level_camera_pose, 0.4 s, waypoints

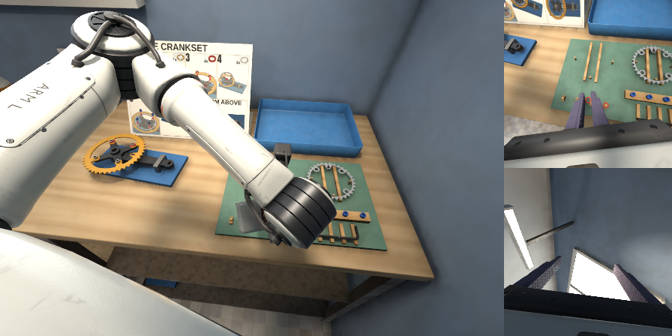R 134 -524 206, -41 -32 85, 15 90 41, 128. L 27 430 259, -10 85 52, 98 -1 19, 15. Base. Head 22 48. Camera 1358, 0 74 67, 100 0 0
R533369302459468585515590541128 L507608315490585552598499519015 B500500500 E500500

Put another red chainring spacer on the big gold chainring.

L489597322483585550595500531009
